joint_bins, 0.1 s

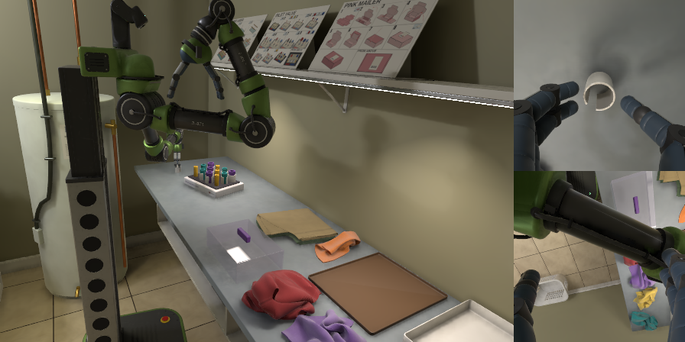R joints 29 79 128 20 115 -14, 233 -342 1480, 0 0 -100, 100 0 0, 126, tips 0 -75 146, 12 74 147, -12 74 147. L joints 66 27 76 -10 -63 -165, 318 786 909, 0 0 -100, 18 98 0, 45, tips 0 32 145, 12 -30 146, -12 -30 147. Torso joints 674. Base. Camera 44 -1362 1590, 34 88 -32, 94 -34 5

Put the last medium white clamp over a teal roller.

128 128 128 128 128 128 255 128 128 128 128 128 128 128 128 128 128 128 127 128 129 128 90 128 128 128 128 128 128 128 128 128 128 128 128 128
